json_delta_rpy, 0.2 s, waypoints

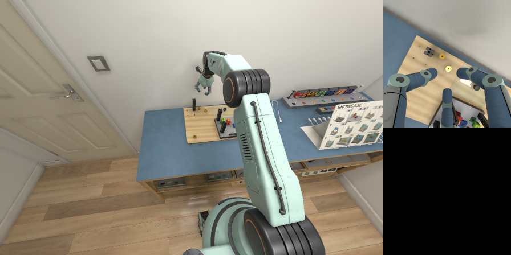R 748 28 224, 31 3 -95, 0 -100 -3, 38, tips 0 -27 147, 23 13 147, -23 13 147. Base. Head -7 53. Camera 41 200 764, 60 -8 -80, -13 -99 0

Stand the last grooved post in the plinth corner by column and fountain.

{"arm": {"position": {"x": 18.5, "y": 40.0, "z": 0.1}, "rotation": {"roll": 0.4, "pitch": -1.1, "yaw": 0.0}, "grip": 0.27, "thumb": {"thumb_x": 0.0, "thumb_y": -0.1, "thumb_z": 0.0}, "index": {"index_x": 0.1, "index_y": 0.1, "index_z": 0.0}, "middle": {"middle_x": 0.0, "middle_y": 0.1, "middle_z": 0.0}}, "base": {"forward": -0.1, "left": -0.1, "turn_left": 0.0}}
